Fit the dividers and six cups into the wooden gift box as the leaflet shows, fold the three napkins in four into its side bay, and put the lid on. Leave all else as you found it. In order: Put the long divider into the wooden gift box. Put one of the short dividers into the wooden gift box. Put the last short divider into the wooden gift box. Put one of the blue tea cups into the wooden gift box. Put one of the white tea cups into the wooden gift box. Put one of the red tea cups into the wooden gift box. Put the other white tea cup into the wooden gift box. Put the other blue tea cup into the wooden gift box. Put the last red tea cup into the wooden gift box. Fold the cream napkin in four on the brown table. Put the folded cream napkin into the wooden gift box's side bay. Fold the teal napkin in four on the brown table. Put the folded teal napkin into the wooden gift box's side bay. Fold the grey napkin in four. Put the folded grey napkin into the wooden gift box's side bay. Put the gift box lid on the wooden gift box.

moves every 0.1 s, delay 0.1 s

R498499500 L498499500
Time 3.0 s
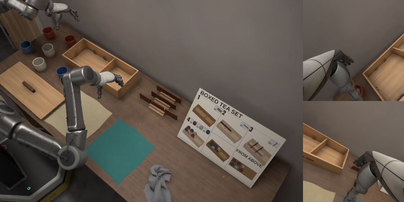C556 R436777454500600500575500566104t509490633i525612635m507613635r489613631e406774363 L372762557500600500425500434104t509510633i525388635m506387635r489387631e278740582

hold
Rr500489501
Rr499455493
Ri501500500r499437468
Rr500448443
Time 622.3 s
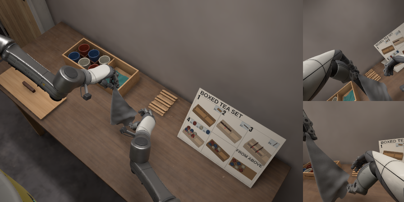C556 R474767402454567558570487570049t513518634i525583635m507583636r488584632e509724273 L452731423526595517430531436000t518455635i527443636m506446635r489448631e338666427

R507510484503502503500 Lt502484494
R507510484504502504500 Lt502484494
R507510484504503503500 Lt502483494
R507510484503503503500 Lt502483494
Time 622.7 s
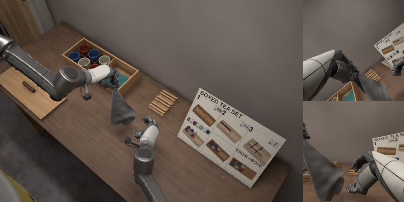C556 R477772396453562563573487567049t513518634i525583635m507583636r488584632e508733263 L452731423526595517430531436000t518455635i527444636m506446635r489448631e338666427

R506510484503502503500 Lt502483494
R506509485503502503500 Lt502483494
R505507488502502503500 Lt502484494
R503505492502501502500 Lt502484494
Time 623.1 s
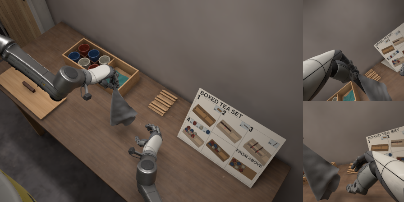C556 R481776389453557567576488564049t513518634i525583635m507583636r488584632e506739255 L452731423526595517430531436000t518455635i527443636m506446635r489448631e338666427

R502503495 L498499500t502483494
R500501498 Lt502483494
Lt502483494
Lt502483494
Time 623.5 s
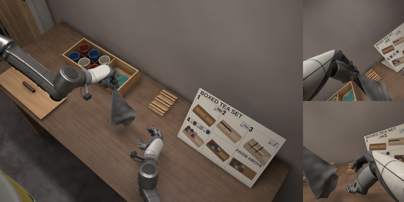C556 R481777388453556568576488563049t513518634i525583635m507583636r488584632e506741253 L452731423526595517430531436000t518455635i527443636m506446635r489448631e338666427

Lt502484494
Lt502484494
R498499500 Lt502483494
R497499501 Lt502483494
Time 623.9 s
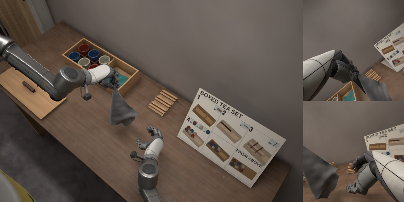C556 R481777388453556568576488563049t513518634i525583635m507583636r488584632e506741253 L452731423526595517430531436000t518455635i527444636m506446635r489448631e338666427

Lt502483494
Lt502483494
Lt502483494
Lt502484494
Lt502484494
Lt502483494
Lt502483494
Lt502483494
Lt502483494
R499498500 Lt502484494
Lt502484494
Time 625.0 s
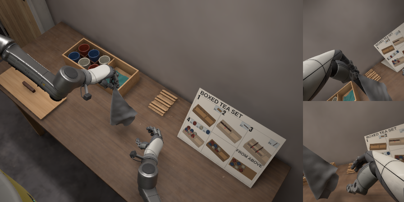C556 R481776389452556568576488563049t513518634i525583635m507583636r488584632e506741254 L452731423526595517430531436000t518455635i527444636m506446635r489448631e338666427

Lt502483494
Lt502483494
Lt502483494
Lt502483494
Lt502483494
Lt502484494
Lt502484494
Lt502483494
Lt502483494
Lt502483494
Lt502483494
Lt502483494
Lt502484494
Lt502484494
Lt502483494
Lt502483494
Lt502483494
Lt502483494
Lt502483494
Lt502484494
Lt502484494
Lt502483494
Lt502483494
Lt502483494
Lt502483494
Lt502483494
Lt502484494
Lt502484494
Lt502483494
Lt502483494
Lt502483494
Lt502483494
Lt502483494
Lt502484494
Lt502484494
Lt502483494
Lt502483494
Lt502483494
Lt502483494
Lt502483494
Lt502484494
Lt502484494
Lt502483494
Lt502483494
Lt502483494
Lt502483494
Lt502483494
Lt502484494
Lt502484494
Lt502483494
Lt502483494
Lt502483494
Lt502483494
Lt502483494
Lt502484494
Lt502484494
Lt502483494
Lt502483494
Lt502483494
Lt502483494
Lt502483494
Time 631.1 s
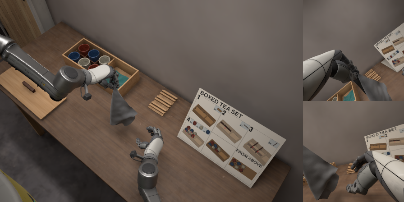C556 R481776389452556568576488563049t513518634i525583635m507583636r488584632e506741254 L452731423526595517430531436000t518455635i527443636m506446635r489448631e338666427

Lt502483494
Lt502484494
Lt502484494
Lt502483494
Lt502483494
Lt502483494
Lt502483494
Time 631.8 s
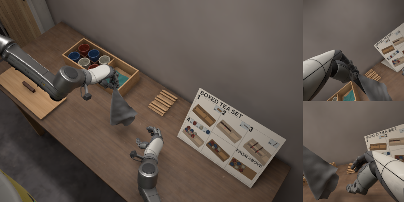C556 R481776389452556568576488563049t513518634i525583635m507583636r488584632e506741254 L452731423526595517430531436000t518455635i527443636m506446635r489448631e338666427

Lt502483494
Lt502484494
Rt500501500i500499500m500499500r500499500 Lt502484494
R499499501500499500500 L499499500500501500500t502483494
R499498502500498500500 L499499500500503500500t502483494
R498496504499496500500 L499499501500505499500t502483494
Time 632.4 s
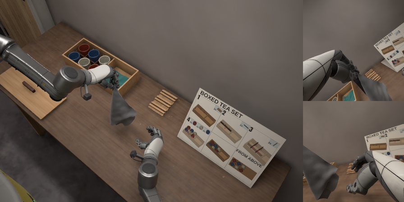C556 R481776389452556567576488564048t513518634i525583635m507583636r488583632e506741254 L452731423526595517429531437000t518455635i527444636m506446635r489448631e338666427

R498495506498495500500 L499499502500507499500t502483494
R498494508498494500500 L499499502500508500500t502483494
R498493508498493500500 L500499503500509500500t502484494
R499493508498493500500 L501499502500509499500t502484494
